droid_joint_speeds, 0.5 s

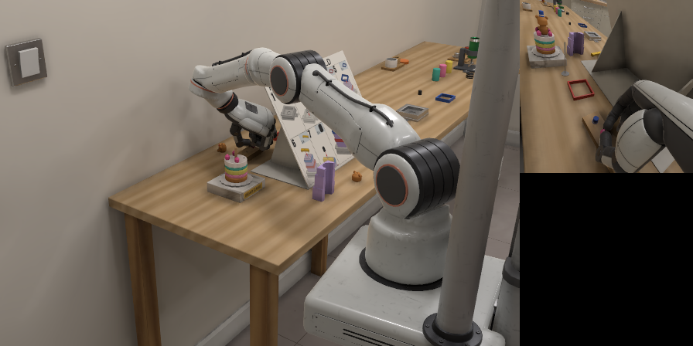R joints 28 69 43 -70 91 111, 667 -510 21, 19 -28 -94, -82 -57 0, 0, tips 24 52 155, 26 78 157, 9 62 100, -14 57 89, -30 56 80. Torso joints 494. Base. Camera -162 971 744, 43 -79 -43, -88 -48 0

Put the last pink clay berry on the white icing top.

[-0.02, -0.27, 0.36, 0.05, -0.29, -0.01, 1.00, 0.000, 0.000, 0.000, 0.000, 0.000, 0.000, 0.000, 0.000, -0.003, 0.002, 0.001, -0.003, 0.001, 0.001, -0.002, 0.000, 0.000, 0.000, 0.000]
